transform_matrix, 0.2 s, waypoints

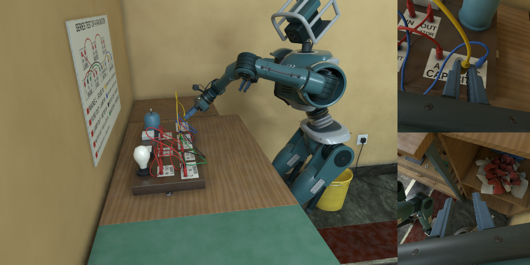R 189 -517 82, 57 41 -71, 59 -81 1, 28. L 576 -86 88, 77 0 -63, 0 -100 1, 11. Base. Camera 646 1357 595, -8 -92 -38, -99 11 -5
right matrix: 0.574 0.586 0.571 0.189 0.423 -0.810 0.406 -0.517 0.701 0.009 -0.713 0.082; gripper: 0.028
left matrix: 0.634 0.001 0.774 0.576 0.008 -1.000 -0.005 -0.086 0.774 0.009 -0.634 0.088; gripper: 0.011
base: 0.000 0.000 0.000

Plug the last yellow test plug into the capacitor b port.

right matrix: 0.574 0.586 0.571 0.190 0.423 -0.810 0.406 -0.517 0.701 0.009 -0.713 0.082
left matrix: 0.634 0.001 0.774 0.576 0.008 -1.000 -0.004 -0.085 0.774 0.009 -0.633 0.080; gripper: 0.000
